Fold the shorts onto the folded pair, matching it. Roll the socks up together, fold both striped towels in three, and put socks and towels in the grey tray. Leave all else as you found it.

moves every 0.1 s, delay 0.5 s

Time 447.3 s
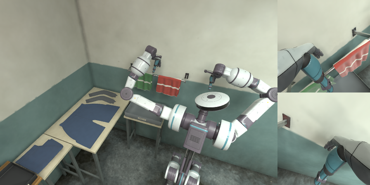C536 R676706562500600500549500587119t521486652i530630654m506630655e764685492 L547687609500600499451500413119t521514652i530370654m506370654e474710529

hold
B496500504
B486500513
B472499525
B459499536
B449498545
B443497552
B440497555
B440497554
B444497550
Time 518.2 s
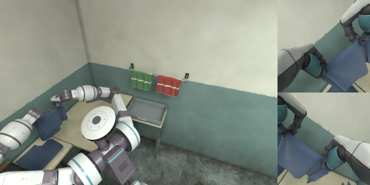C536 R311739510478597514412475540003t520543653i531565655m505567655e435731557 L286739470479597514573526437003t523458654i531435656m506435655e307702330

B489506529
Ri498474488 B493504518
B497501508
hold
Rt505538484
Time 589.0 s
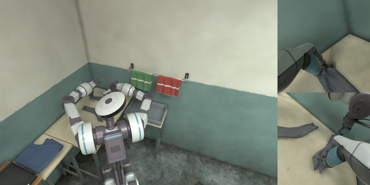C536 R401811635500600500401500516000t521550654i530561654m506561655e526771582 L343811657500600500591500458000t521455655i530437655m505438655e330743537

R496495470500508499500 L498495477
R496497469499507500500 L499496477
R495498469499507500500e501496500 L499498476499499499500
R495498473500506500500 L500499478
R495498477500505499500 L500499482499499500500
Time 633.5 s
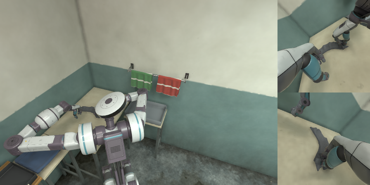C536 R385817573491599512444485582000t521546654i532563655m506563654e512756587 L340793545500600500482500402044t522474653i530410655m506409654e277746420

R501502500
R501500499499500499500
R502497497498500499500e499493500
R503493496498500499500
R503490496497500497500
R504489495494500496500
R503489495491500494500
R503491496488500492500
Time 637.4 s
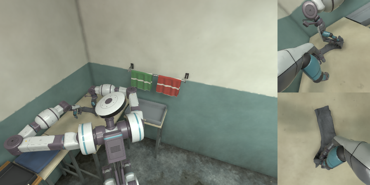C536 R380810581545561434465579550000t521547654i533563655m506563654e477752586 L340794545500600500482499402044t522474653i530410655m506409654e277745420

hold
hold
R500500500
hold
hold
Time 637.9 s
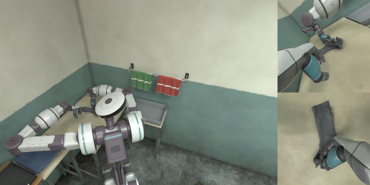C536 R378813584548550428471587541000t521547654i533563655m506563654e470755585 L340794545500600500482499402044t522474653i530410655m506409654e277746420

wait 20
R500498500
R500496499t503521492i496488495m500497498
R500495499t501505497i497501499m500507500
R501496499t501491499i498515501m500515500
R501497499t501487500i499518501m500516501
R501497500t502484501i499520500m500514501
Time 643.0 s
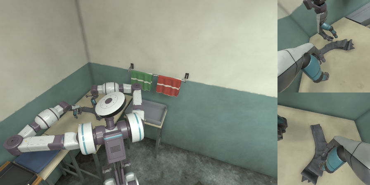C536 R379799582520593470447536577026t522535653i530581655m506581655e498739587 L340793545500600500482500402044t522474653i530410655m506409654e277745420

R511504484513501508500
R510504485511500507500
R509504488509500506500
R507505491507500505500
R504504493505500503500
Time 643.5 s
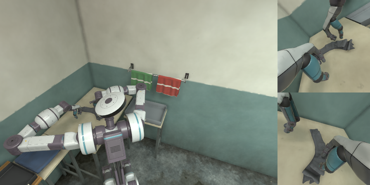C536 R384800575503600494444506583026t522535653i530581655m506581655e509739587 L340794545500600500482500402044t522474653i530410655m506409654e277745420

R502502497502500501500
hold
R500500500
hold
Rt500501500i500499500m500499500
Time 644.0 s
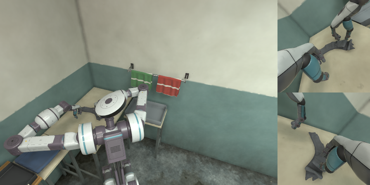C536 R388802569492599510444487582026t522535653i530581655m506581655e513742587 L340794545500600500482500402044t522474653i530410655m506409654e277746420

R501503498
R502505496
R504509495
R505512493e501505500
R506516492e500507500
R505518492e502510501
R504518494498500499500e500511500
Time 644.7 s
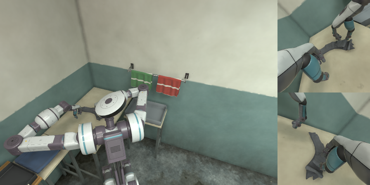C536 R388803568492599511444486582025t522535653i530581655m506581655e513743587 L340794545500600500482500402044t522474653i530410655m506409654e277746420

R503515496496500497500e501507501
R502512497496500497500e498505500
R501509499497500498500e499502500
R500507500
R500506500
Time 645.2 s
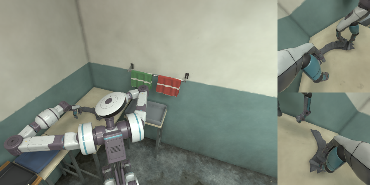C536 R391811564492599511444487582025t522536653i530580655m506580655e514748587 L340794545500600500482500402044t522474653i530410655m506409654e277746420

R500505500
R500505500
hold
hold
hold
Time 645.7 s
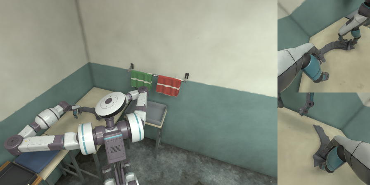C536 R392817563496600505444493583025t522536653i530580655m506580655e513750587 L340794545500600500482500402044t522474653i530410655m506409654e277746420

Rt500502500i500498500m500498500
R500501500499500499500t500505500i500494500m500495500
Rt500505500
Rt500505500i500494500m500495500
R500501501499500499500t500505500i500494500m500495500
R500502501498500499500t500505500i500494500m500495500
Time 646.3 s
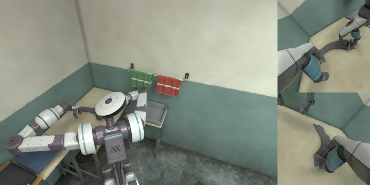C536 R392818563496600506444493583024t522536653i530580655m506580655e513751587 L340794545500600500482500402044t522474653i530410655m506409654e277746420

R499502500498500499500t500505500i500493500m500495500
R500502500498500499500t500505500i500493500m500495500
R500502500t500505500i500492499m500495500
Rt500506500i500492499m500495500
Rt500507499i500496498m500494499
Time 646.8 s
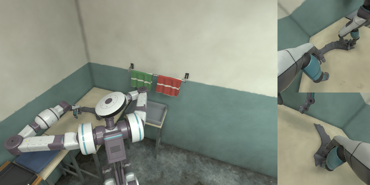C536 R392818563497600504444495583010t522542653i530572655m506573655e513750587 L340794545500600500482500402044t522474653i530410655m506409654e277746420

Rt500503499m500494500
Rt500510497i500492497m500497498
Rt501520494i499487495m500495497
Rt502529490i499483493m500494496
Rt503532488i499481492m501493496
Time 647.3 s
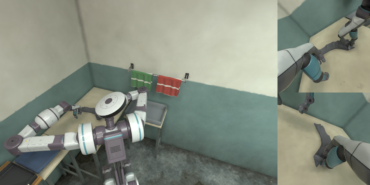C536 R392818564498600502444497583001t522546655i530566656m506567655e513750587 L340794545500600500482500402044t522474653i530410655m506409654e277746420

hold
hold
hold
hold
hold
hold
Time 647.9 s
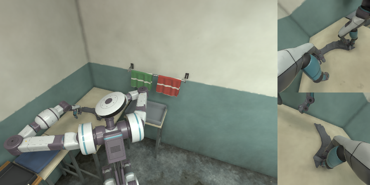C536 R392818563498600502444497583000t518544655i525563655m506563654e513750587 L340794545500600500482500402044t522474653i530410655m506409654e277746420

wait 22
R499499502498500499500
R498495503496500497500
R496490505494499496500
R495487506492499494500
R494485509490500493500e490483500
R492485511488500492500
R491486513487500491500
R490488514487500491500m500494497
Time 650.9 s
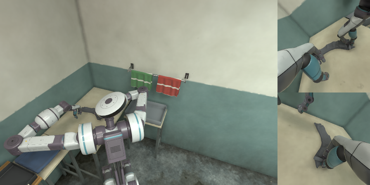C536 R391817564501600498444503583000t519544655i526563655m507563654e512748587 L340794545500600500482500402044t522474653i530410655m506409654e277746420

R490493515487500491500
R490497515487500491500
R489499514487500491500
R489500515488500492500e475501500
R489501515488500492500
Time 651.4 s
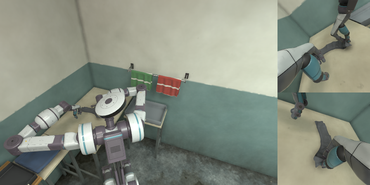C536 R388810568514597479445525580000t519544655i526563655m507563654e508743587 L340794545500600500482500402044t522474653i530410655m506409654e277746420

R489502514488500491500
R489505514488500491500
R490508514488500491500
R490511513488500491500
R490512513488500492500
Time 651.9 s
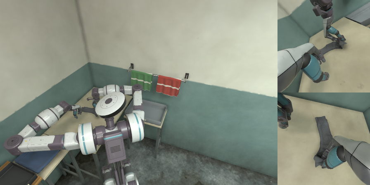C536 R383807575529585456452552570000t519544655i526563655m506563654e496743588 L340794545500600500482499402044t522474653i530410655m506409654e277746420

R491512511489500493500
R493512509491499493500
R495509506494499495500e478505495
R496507504496500497500
hold
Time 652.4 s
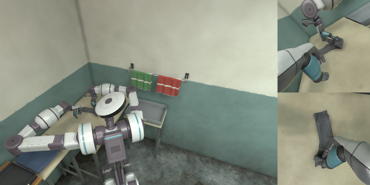C536 R378810582542566438463575555000t519544655i526563655m506563654e479748587 L340794545500600499482499402044t522474653i530410655m506409654e277746420

hold
hold
hold
R500498500499500499500t505528490i503484494m500497498
R501496499t504513495i503499499m500506500
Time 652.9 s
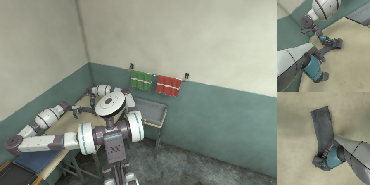C536 R375814586548551429471586542000t519544655i526563655m506563654e466754584 L340794545500600500482499402044t522474653i530410655m506409654e277746420

R501496499500500500500t503495498i502514501m500515501
R501497500t501489499i502519501m500519501
R500497499t501486499i502521499m500518501
R500497499i501513498m500514500
R500498500t500496500i500504499m499512501
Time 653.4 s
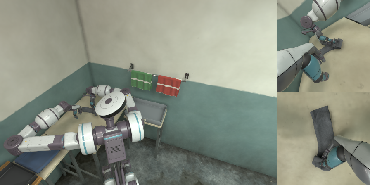C536 R375814586549550428472587541000t519544655i526563655m506563654e466754584 L340794545500600500482500402044t522474653i530410655m506409654e277746420

R500499500
hold
Rt500501500
R498499504501500501500
R496497507503500502500
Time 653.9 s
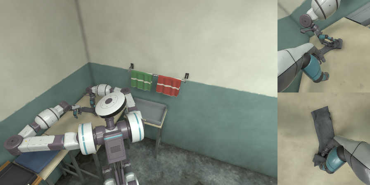C536 R376812586549550429472586542031t521532653i530584654m506582653e467753584 L340793545500600500482500402044t522474653i530410655m506409654e277746420

R494495509505500504500m500503501
R493492509507500505500m500500501
R494488508509500506500m501497501
R495487506510500507500m500495500
R498491503508500506500m500495499e513488503
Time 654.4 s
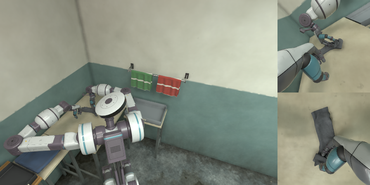C536 R375811587548552429471585543033t521532653i530584655m505587654e467752584 L340794545500600500482500402044t522474653i530410655m506409654e277746420

R501495501507500505500e514490503
R502495499507500505500e516492503
R502494497509500507500e521490503
R503493496512500509500e526491504
R505493494514501510500e527491504
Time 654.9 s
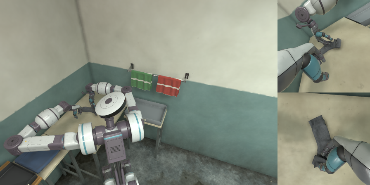C536 R372806591542566438462575555032t521533653i530584655m506586655e471746585 L340794545500600500482500402044t522474653i530410655m506409654e277746420

R506495492514501510500e529490503
R506494492514500510500
R508496490514500510500
R509496487514500510500
R511497485514500510500
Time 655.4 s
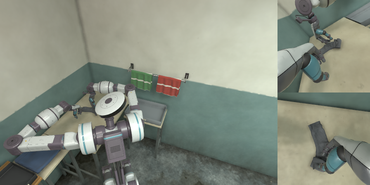C536 R372804591533582452454558567031t521533653i530584655m505584654e483741587 L340794545500600500482500402044t522474653i530410655m506409654e277746420

R512498484514500510500
R512499484514500510500e525497499
R512500484514500510500e520496498
R512501484514501510500
R511502485514500510500
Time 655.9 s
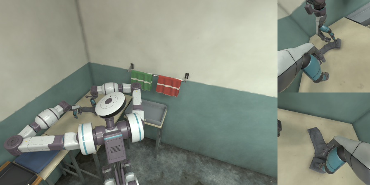C536 R376802586516596477446528579031t521533653i530584655m505584654e498737587 L340794545500600500482500402044t522474653i530410655m506409654e277746420

R511505486514500509500
R510507486514500509500
R509508487513500509500e505513500 L500500500
R508508489511500507500
R506506492508500505500
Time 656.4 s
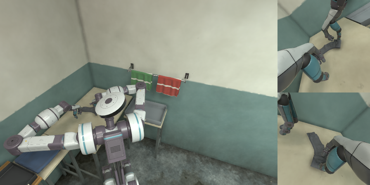C536 R381801578496600504444494583031t521533653i530584655m505584654e510737587 L340794545500600500482500402044t522474653i530410655m506409654e277746420

R504505495505500503500
R502503497
R500501499501501500500
hold
R500500500500500500500
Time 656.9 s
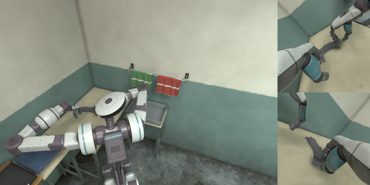C536 R385804572481594528447466577031t521533653i530584655m505584654e513744587 L340794545500600500482500402044t522474653i530410655m506409654e277746420

hold
R500500501
R500502502498500499500
R499505504496500498500
R498507507495500496500e500497500
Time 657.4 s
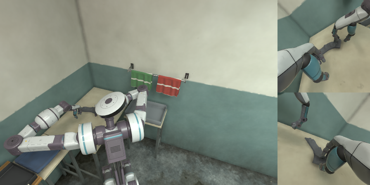C536 R386805571479593531448462577031t521533653i530584655m505584654e513745587 L340794545500600500482500402044t522474653i530410655m506409654e277746420

R498509509493500495500e501495500
R496512512491500494500e499495500
R494514514490500493500
R493514513490500494500
R493511511492500495500
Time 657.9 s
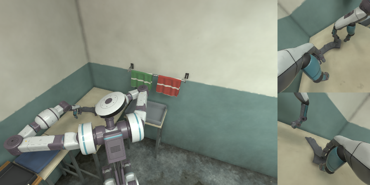C536 R386806572481594527447467578031t521533653i530584655m505584654e513745587 L340794545500600500482500402044t522474653i530410655m506409654e277746420

R495509508494500496500
R496506506496500498500
R498506504498500499500
R499507502498500499500e497499500
R499507501498500499500e497499500
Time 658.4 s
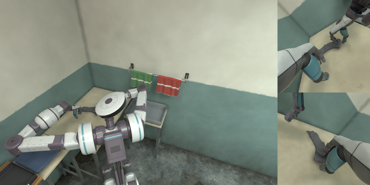C536 R384813578491599513445485582031t521533653i530584654m505584654e512744587 L340794545500600500482500402044t522474653i530410655m506409654e277746420

R499507501
R500508501499500499500m501503502
hold
hold
Rm500505503
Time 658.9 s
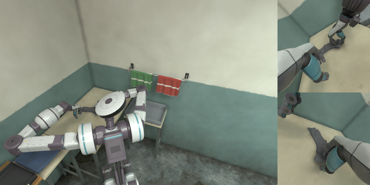C536 R382816580496600505444493583030t521533653i530583654m506582653e509744587 L340794545500600500482500402044t522474653i530410655m506409654e277746420

Rt500501500i500501501m500502502
Rt500505500i500497501m499498502
Rm499497501
Rt500505500i500496500m500497501
Rt500504500i500495500m500497501
Rt500504500i500495500m500497501
Rt500504500i500495500m500496501
Rt500505500i500500499m500502501
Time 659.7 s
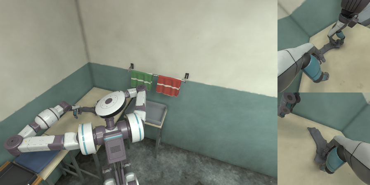C536 R382816581496600505444493583024t521535653i530580655m506579654e509744587 L340793545500600500482500402044t522474653i530410655m506409654e277746420

Rt500505500
Rt500505500
Rt500505500
Rt500506500i500501501
Rt500506500
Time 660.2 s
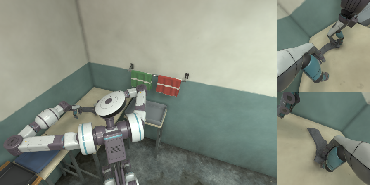C536 R382816581496600505444493583015t521540653i530576655m506575654e509744587 L340794545500600500482500402044t522474653i530410655m506409654e277746420

Rt500506499i500501500
Rt499506500
Rt499507500
Rt500506499
Rt501510496i500494499m500497500
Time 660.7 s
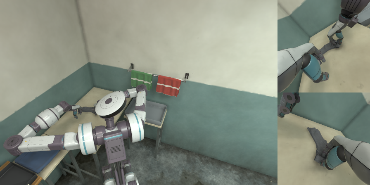C536 R382816581496600505444493583011t522546654i530578655m506577654e509744587 L340793545500600500482500402044t522474653i530410655m506409654e277746420

Rt502518492i500487497m500494498
Rt502523489i499483495m500492497
Rt502520491i499485495
hold
Rm501495499
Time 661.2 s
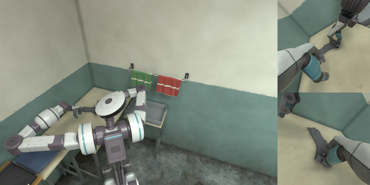C536 R382816581496600505444493583006t522552654i530579654m506577654e509744587 L340793545500600500482500402044t522474653i530410655m506409654e277746420

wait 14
R501506499498500498500
R501504499
R501504499
R501503499
hold
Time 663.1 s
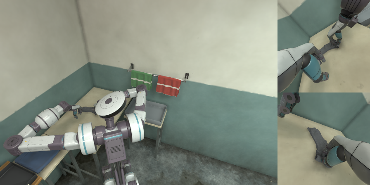C536 R382816581496600505444494583000t522558651i530577654m506574653e509744587 L340793545500600500482500402044t522474653i530410655m506409654e277746420

R501503499
R500501499499500499500
R500500500498500499500
R499498502496500497500
R498495504494499495500
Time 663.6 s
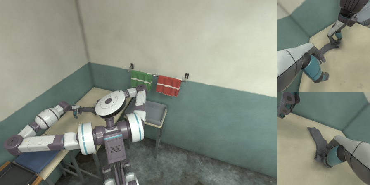C536 R382816581497600504444495583000t522558651i530577654m506573653e509744587 L340794545500600500482500402044t522474653i530410655m506409654e277746420

R496493505492499494500
R495492505491500494500
R496494504e493492500
R498497502498500499500
R500500500
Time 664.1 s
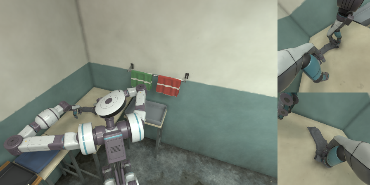C536 R382815581501600498443502582000t522558651i530577654m506573653e508742587 L340794545500600500482500402044t522474653i530410655m506409654e277746420

hold
hold
hold
R499499500499499499500
R498497501497499498500
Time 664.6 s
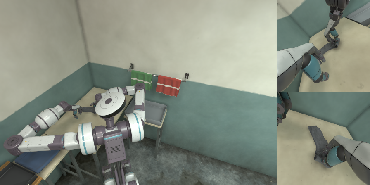C536 R381812582507599490444512582000t522558651i530577654m506573653e505739587 L340794545500600500482500402044t522474653i530410655m506409654e277746420

R496495503495498496500
R495494505493496494500
R494493506491495493500
R493494507490495492500
R492495507490495492500
R491496507490494492500e476497499
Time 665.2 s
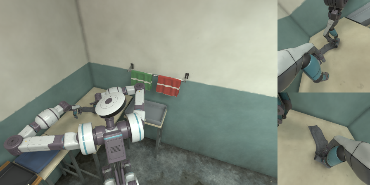C536 R380812582509599487443516581000t522558651i529577654m506573653e504739587 L340794545500600500482500402044t522474653i530410655m506409654e277746420

R490498507490494491500
R489499508491493491500
R489501508491493491500
R488500509492493491500
R488501508492493491500
